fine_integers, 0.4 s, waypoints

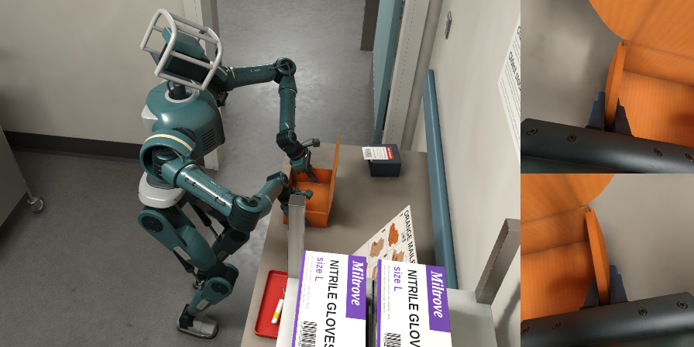R 473 -91 23, 51 2 -86, 4 -100 0, 9. L 469 139 31, 53 2 -85, 3 -100 0, 9. Base. Camera 605 -1357 1410, -17 72 -67, 98 20 -3
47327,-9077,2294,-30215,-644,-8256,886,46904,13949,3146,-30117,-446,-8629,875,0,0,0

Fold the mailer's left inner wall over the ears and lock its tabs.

47380,-9320,1175,-30154,-699,-8645,0,47032,13897,813,-30200,-401,-8634,786,0,0,0
